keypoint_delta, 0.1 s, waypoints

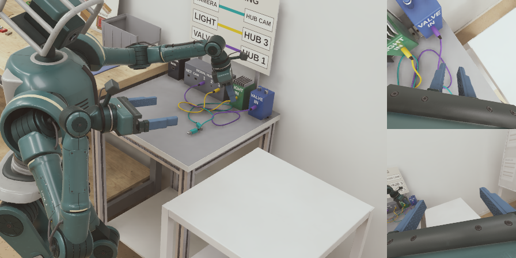R -37 673 1178, 89 7 44, 45 -8 -89, 110. L 199 980 1845, 38 93 -1, -2 0 -100, 24. Base. Camera 1100, 3 52 85, 100 -6 0

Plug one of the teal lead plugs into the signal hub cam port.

R500500500 L472501507455500458506500440 B500500500
